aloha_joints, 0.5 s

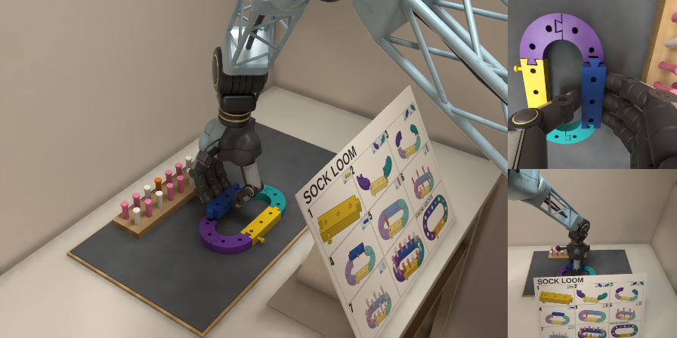R joints 6 56 -21 87 33 40 -43, 783 -243 58, 6 4 -100, 100 0 6, 25, tips 0 -25 175, 30 23 178, 0 23 178, -30 23 178. Torso joints 554. Base. Camera 205 522 823, 45 -67 -59, -82 -57 2
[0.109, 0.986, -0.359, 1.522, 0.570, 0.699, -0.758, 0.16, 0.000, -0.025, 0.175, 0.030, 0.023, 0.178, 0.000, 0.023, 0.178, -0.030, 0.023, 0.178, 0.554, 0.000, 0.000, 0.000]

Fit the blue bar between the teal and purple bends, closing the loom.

[0.110, 0.990, -0.357, 1.520, 0.570, 0.696, -0.757, 0.07, 0.000, -0.012, 0.171, 0.030, 0.015, 0.176, 0.000, 0.016, 0.176, -0.030, 0.015, 0.176, 0.554, 0.000, 0.000, 0.000]
